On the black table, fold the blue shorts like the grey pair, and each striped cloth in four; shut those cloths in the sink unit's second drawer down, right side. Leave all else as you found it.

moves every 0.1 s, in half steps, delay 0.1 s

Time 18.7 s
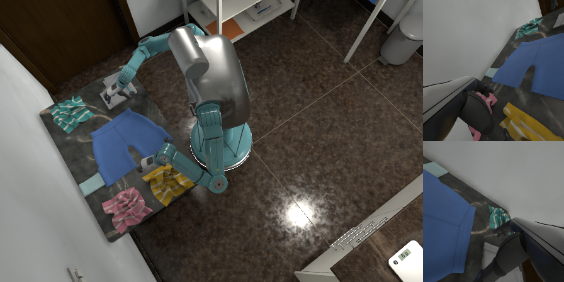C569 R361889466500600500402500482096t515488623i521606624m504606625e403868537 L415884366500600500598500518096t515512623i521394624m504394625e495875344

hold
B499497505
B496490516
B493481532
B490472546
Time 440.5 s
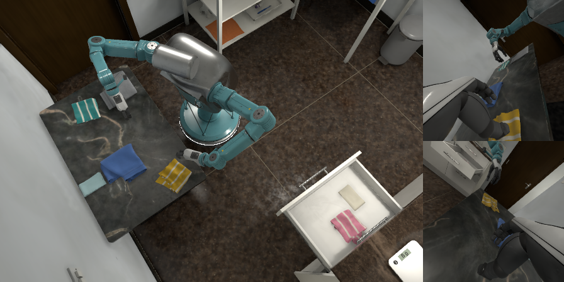C569 R372887451500600500539500408056t515512625i521582625m504582625e335857531 L454887381468594511589534469056t515489624i521419625m504418625e549827403

B490477459
B493483470
B496489482
B499495492
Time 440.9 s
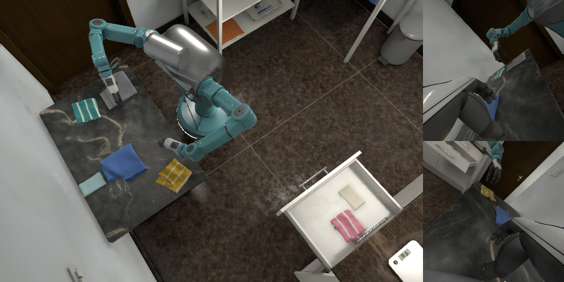C569 R360887473500600500528500404056t515512625i521582625m504582625e332857560 L434887395469594514585534459056t515489624i521419625m504418625e528827406

B504493491
B511483478
L496500501 B517469462
B522458449
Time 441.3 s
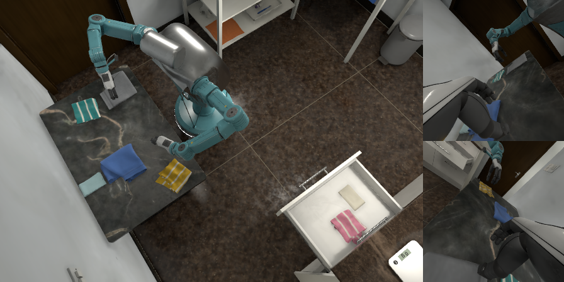C569 R352887481500600500523500403056t515512625i521582625m504582625e329857569 L421887398469594516582535455056t515489624i521419625m504418625e518827406

B525451441
B526449438
B526451439
B523456445
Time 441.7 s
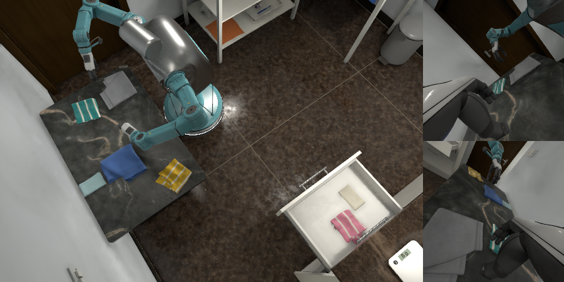C569 R321887513500600500505500400056t515512625i521582625m504582625e316857601 L375887419473594522573534441056t515489624i521419625m504418625e474827408

B518465456
B513476470
B506489485
hold
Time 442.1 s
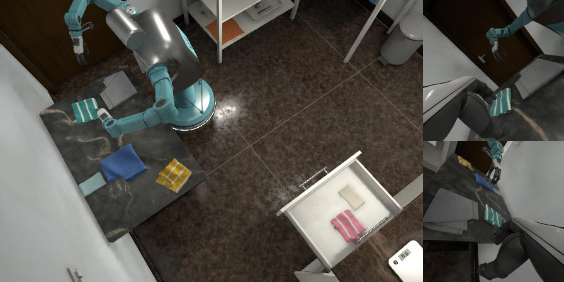C569 R305887537500600500493500400056t515512625i521582625m504582625e311857629 L347887438476594524565534432056t515489624i521419625m504418625e439827416

hold
hold
hold
hold
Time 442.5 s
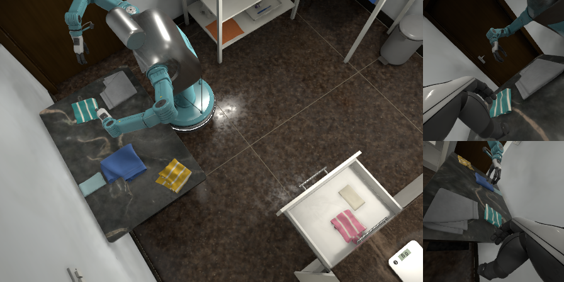C569 R306887537500600500493500400056t515512625i521582625m504582625e311857630 L347887437476594525565534432056t515489624i521419625m504418625e438827416

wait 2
L496496498501498504500
L491488495503494510500e512508499
L486478488508490519500e519514498
L477468480509484528500e528526493
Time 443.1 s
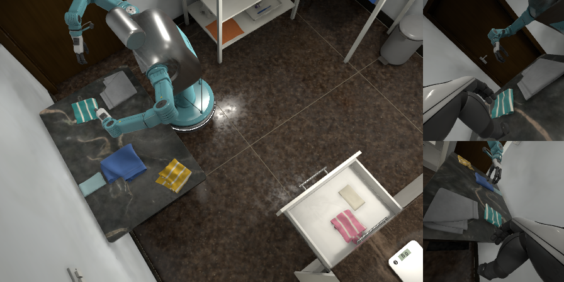C569 R306887537500600500493500400056t515512625i521582625m504582625e311857630 L346886437472593525565537434056t515489624i521419625m504418625e439828416

L471460472510478535500e534536491
L469454466512472541500e537544492
L467452457514468545500e538552490
L466454450515464542500e533566487
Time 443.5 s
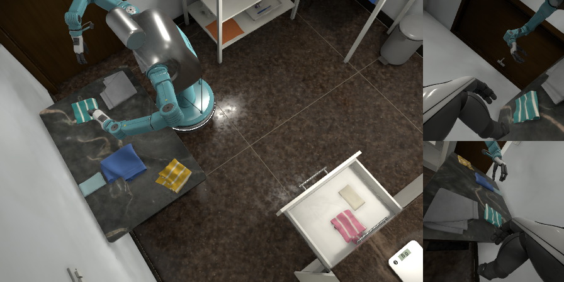C569 R306887537500600500493500400056t515512625i521582625m504582625e311857630 L339877431446580526562559448056t515489624i521419625m504418625e446835414

L468462449517462538500e525572486
L467474455519462531500e513580485
L463488463519466521500e499584483
L460502481519474511500
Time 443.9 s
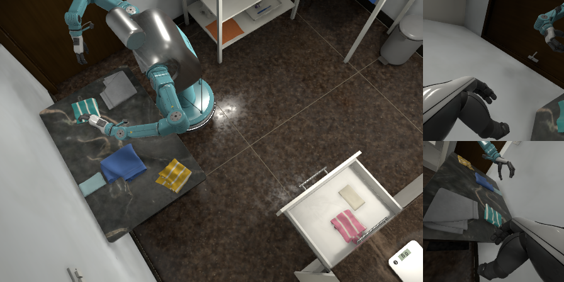C569 R306887537500600500493500400056t515512625i521582625m504582625e311857630 L331868420421559516554580474056t515489624i521419625m504418625e451850411

L455516504518482501500
L452526530515492493500
L452530555512504486500
L456528577505514481500e437540488
